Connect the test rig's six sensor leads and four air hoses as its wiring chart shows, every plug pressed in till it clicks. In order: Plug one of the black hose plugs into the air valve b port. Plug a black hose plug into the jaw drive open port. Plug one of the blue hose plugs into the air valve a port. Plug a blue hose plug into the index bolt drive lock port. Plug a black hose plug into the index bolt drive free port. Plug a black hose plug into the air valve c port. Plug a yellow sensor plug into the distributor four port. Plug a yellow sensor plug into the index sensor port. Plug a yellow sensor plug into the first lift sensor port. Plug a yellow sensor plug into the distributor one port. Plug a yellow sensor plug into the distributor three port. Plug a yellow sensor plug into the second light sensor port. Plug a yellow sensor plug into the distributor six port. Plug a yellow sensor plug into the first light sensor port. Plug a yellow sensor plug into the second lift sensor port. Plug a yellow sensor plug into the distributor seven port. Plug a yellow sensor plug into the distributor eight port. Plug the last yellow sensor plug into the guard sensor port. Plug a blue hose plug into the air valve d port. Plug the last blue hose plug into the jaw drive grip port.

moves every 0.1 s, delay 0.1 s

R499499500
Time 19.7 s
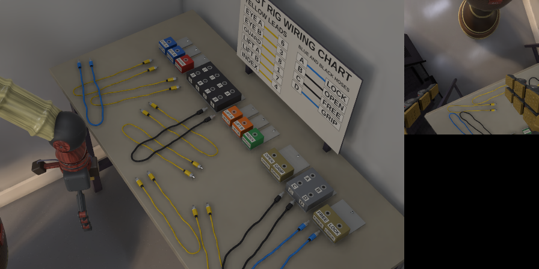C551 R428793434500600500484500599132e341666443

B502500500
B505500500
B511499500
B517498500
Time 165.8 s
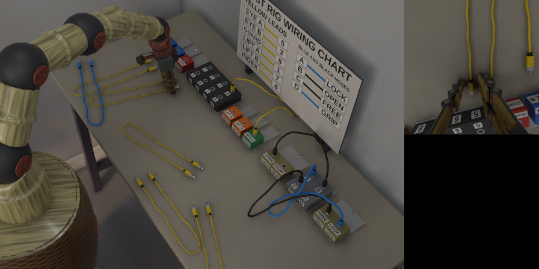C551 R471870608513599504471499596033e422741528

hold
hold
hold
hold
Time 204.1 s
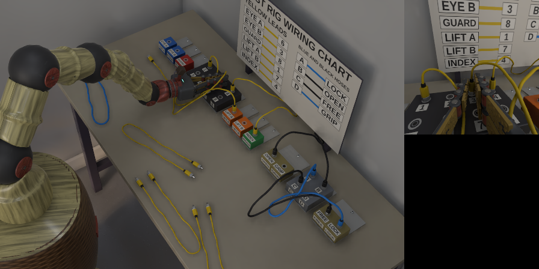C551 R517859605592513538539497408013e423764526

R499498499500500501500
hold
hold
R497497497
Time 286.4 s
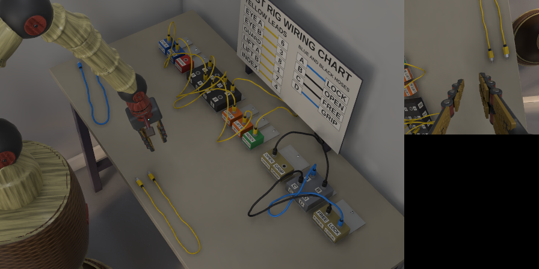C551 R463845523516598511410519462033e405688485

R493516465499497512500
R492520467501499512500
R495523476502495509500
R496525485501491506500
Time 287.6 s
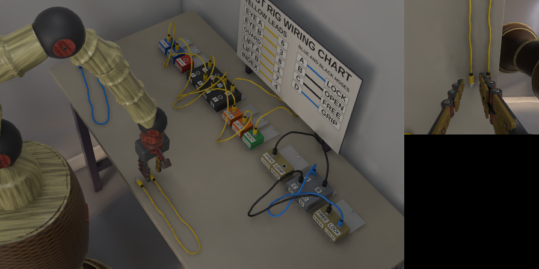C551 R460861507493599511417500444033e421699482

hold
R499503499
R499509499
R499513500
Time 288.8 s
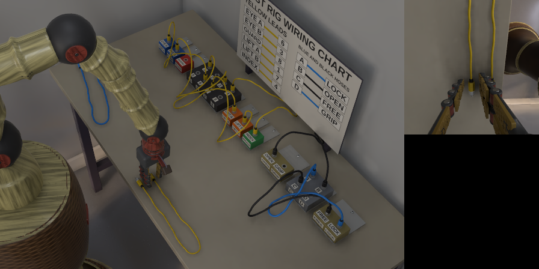C551 R460870508492599511417499444033e426706484

hold
hold
R503501501
hold
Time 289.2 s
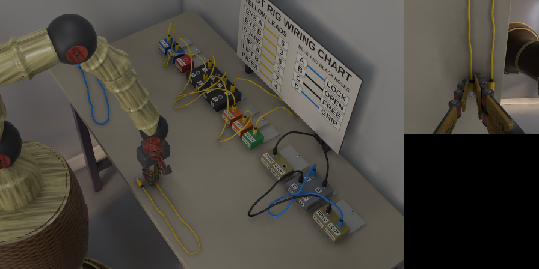C551 R460870507492599510417499445014e426706484

hold
hold
R500496500
R500491500
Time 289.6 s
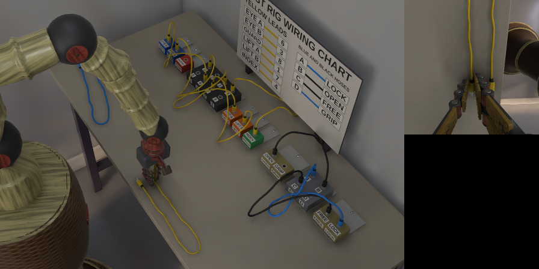C551 R460870507492599510417499445013e426706484

R499486499
R499483498
R499484498
R499487499
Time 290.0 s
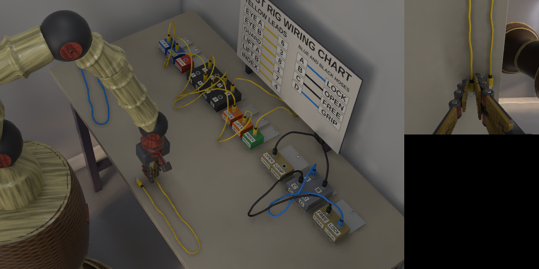C551 R460865508493599511417500444013e423703483

R499492499
hold
hold
hold
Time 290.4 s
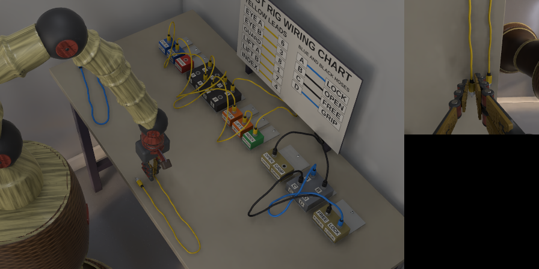C551 R460863508492599511417500444013e422700482

R504490506499497500500
R509481515497494501500
R515475525494489503500
R518475532491485504500
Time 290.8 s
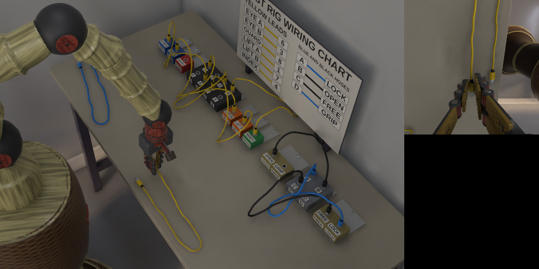C551 R462858512491599507420497439013e421699484

R522476537487482504500
R522479539485480502500
R520481539484480499500
R518482537484480496500
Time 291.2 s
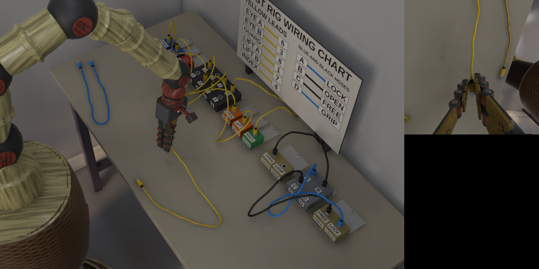C551 R472849528487598485440480423013e425700498

R516483534484480493500
R515485533484479491500
R514486532485479488500
R513486532486480485500
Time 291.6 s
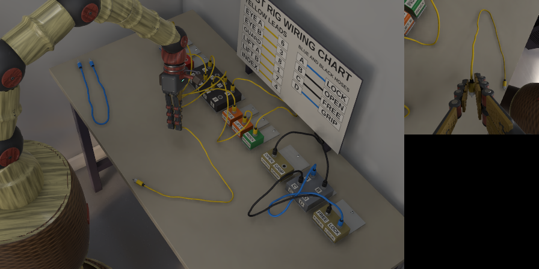C551 R480842543505592460462465414013e424705514

R511487530489480482500
R511487529491480481500
R510488527494480479500
R510488526496480478500
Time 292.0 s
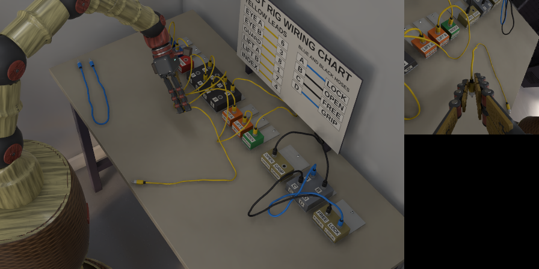C551 R485837556539578452477458412013e416709525

R510489525499481477500
R511489526502481477500
R512489526505481478500
R513489526508481478500
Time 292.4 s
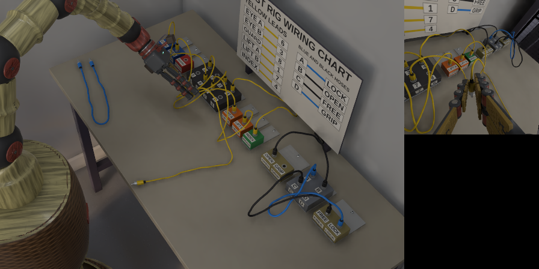C551 R491833568574559467489463408013e408712529

R514489527511482479500
R516491528512482480500
R519498528514483482500
R522509525515484484500
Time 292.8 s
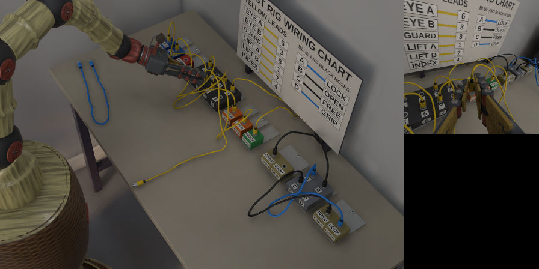C551 R498829581593536496504478403013e405718528

R524522517514486486500
R523532507512489489500
R519536501510491493500
R515533498507494496500
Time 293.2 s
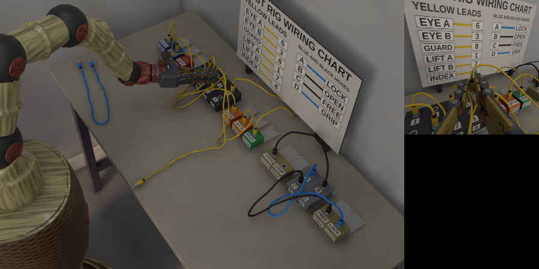C551 R508839589597517517518495402013e411735529

R510528497503497498500
R504524496501499499500
R501518496
R500512496
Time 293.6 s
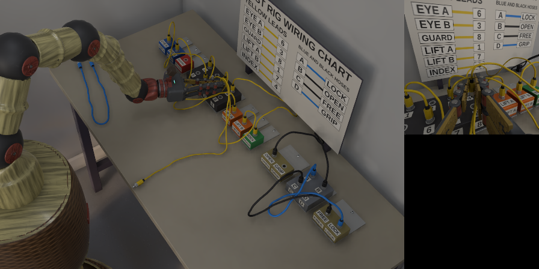C551 R512851589597512522522499403013e417749531

R500505497
hold
hold
hold
R499502498
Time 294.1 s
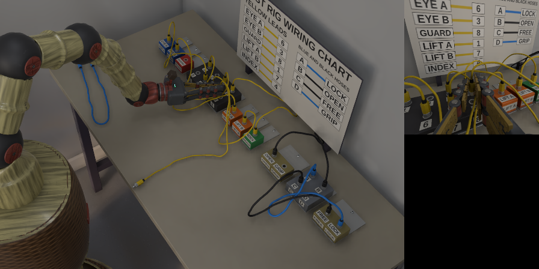C551 R512853588597513522522499403013e417752531

R499505498499500499500
R499505498
R499503499
R499502499
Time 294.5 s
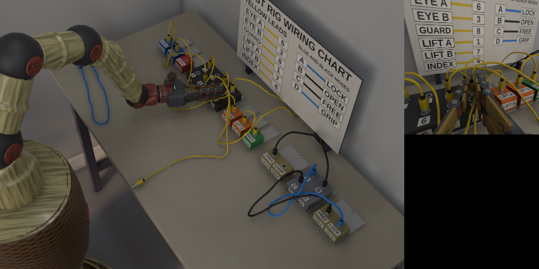C551 R512855588597512522522497403013e418754532

R499502499
R499501498
R499501498
R499501498
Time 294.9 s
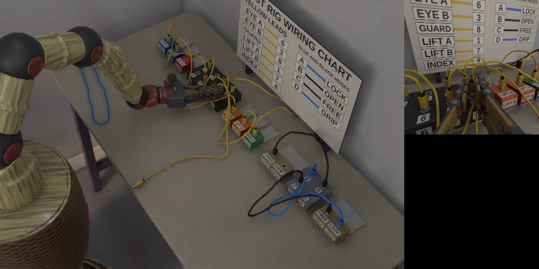C551 R512857588597512522522497403013e418755532

hold
hold
R499505499499500502500
R499509499499500503500
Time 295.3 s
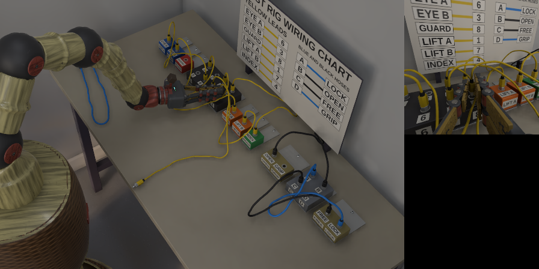C551 R512857588597512522522497403013e418756532

R498510498
R498511498
R498511498
R498506498
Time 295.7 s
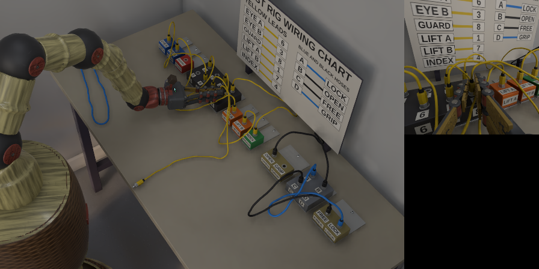C551 R512859588597512521522497402013e418757533

R499502498
R499498498
R499497498
hold
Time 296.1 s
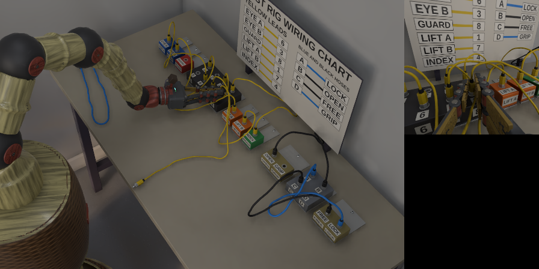C551 R512859588597514521522497403013e418756533

hold
hold
R499497499500500500512
hold
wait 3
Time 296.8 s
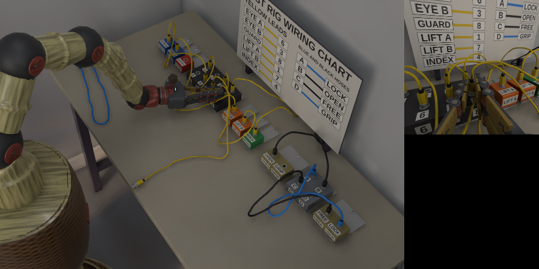C551 R512859588597514522522497403013e418755532

R499499498
R499499498
hold
R497498498
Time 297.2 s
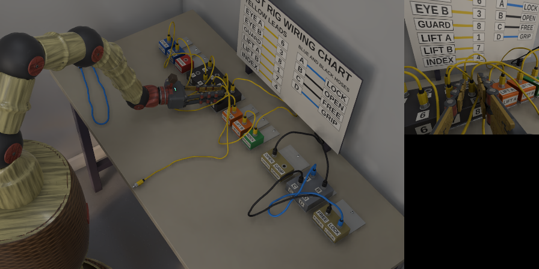C551 R512858588597514522522497403025e418755532

R487496496e491500498
R476490493501500501500
R468476491506502503500
R467463491511505506500
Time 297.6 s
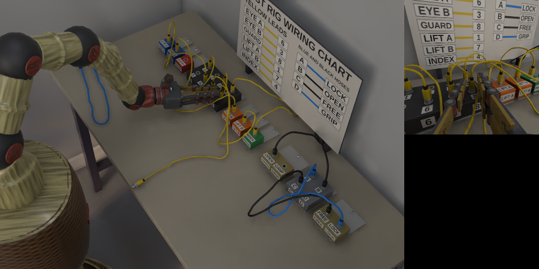C551 R507857587596515522522497403025e415753531

R472458492517508510500
R478460492521511512508
R481465490523513513500
R481471487523514513500
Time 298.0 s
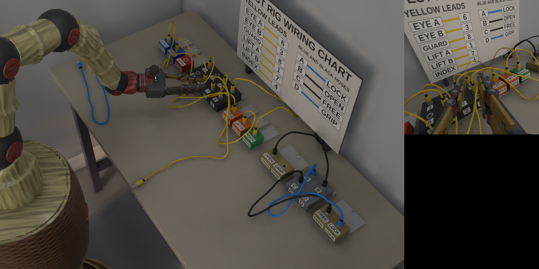C551 R495842584596523517512522403025e405735526

R481478483523516512500
R482484479523517512500
R483489478523518511500
R485492478522519510500
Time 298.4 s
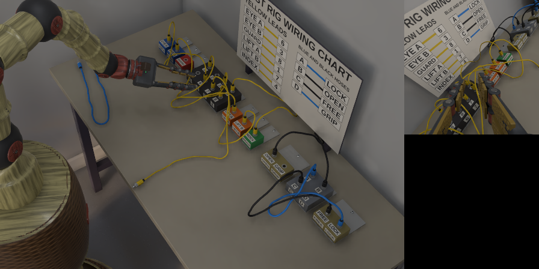C551 R487833577593536506485553416032e398721520

R486495478522520509500
R486497478522521509500
R486499479521522508500
R487499480520523507500
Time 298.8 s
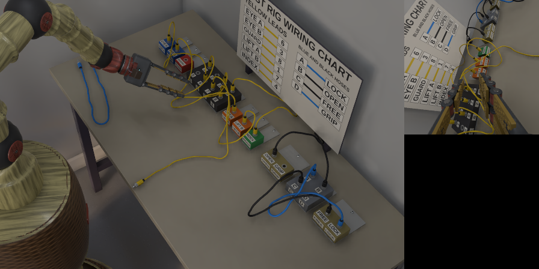C551 R481832568588548495458572445033e394715514

R488500481520523507500
R489501481520523506500
R489502481519524505500
R489502482518525504500
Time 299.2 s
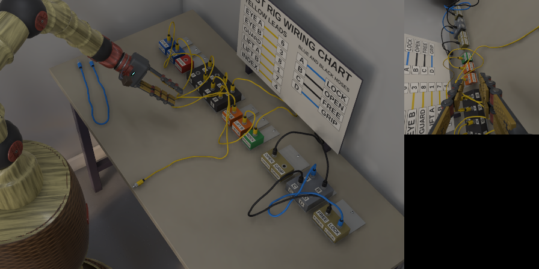C551 R475833561579559483439578484033e393711511

R489501483518526504500
R490502484517526503500
R490502485517526502500
R490503485516526502500
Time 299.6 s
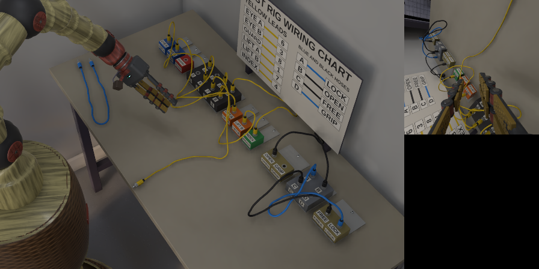C551 R471834554568568473438573528033e393710508

R491502485516526502500
R491502485515526501500
R491502485514527500500
R492503485514528500500
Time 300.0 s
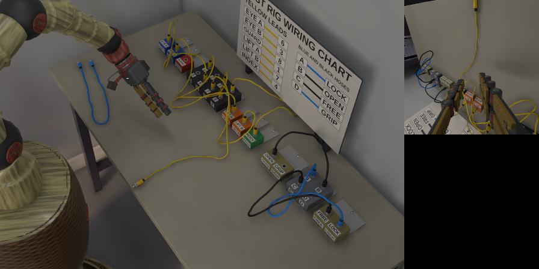C551 R467836548555576466455561565033e394708506

R492503486513527500500
R492503486512527499500
R493502486512528499500
R493502486512528499500
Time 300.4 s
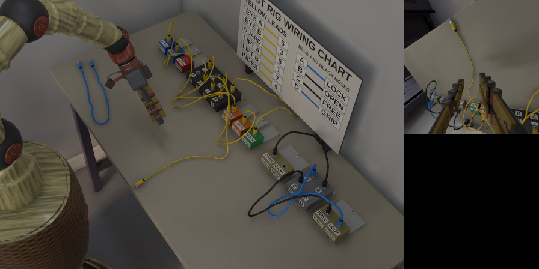C551 R464838542541583462487547588033e396708503

R493503486511528498500
R493503486510528498500
R494503486510529498500
R494503486510529498500
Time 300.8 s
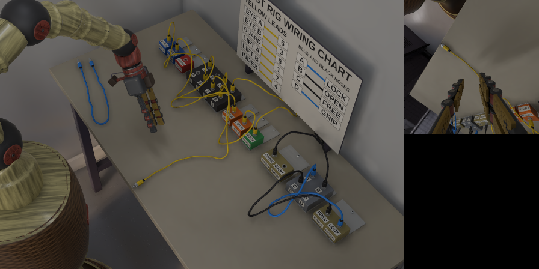C551 R461840537528588462526531591033e398707500

R494503485509529498500
R494503485508529497500
R494503485508529497500
R493504484508529497500
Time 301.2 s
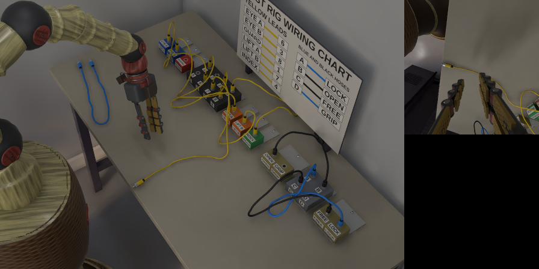C551 R459842531515592465564518575033e399707496

R494504483507529498500
R494504483506529498500
R495504483506529497500
R494504482506529497500
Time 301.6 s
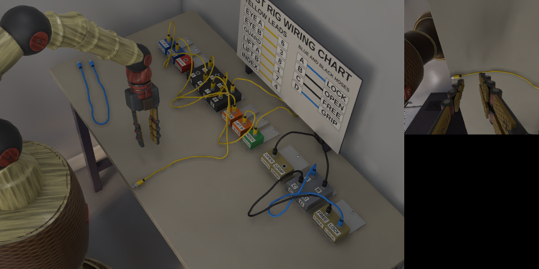C551 R456844525505595470590509542033e400706491

R493505480506529497500
R493506480505529497500
R493507480505530498500
R493509479504530498500
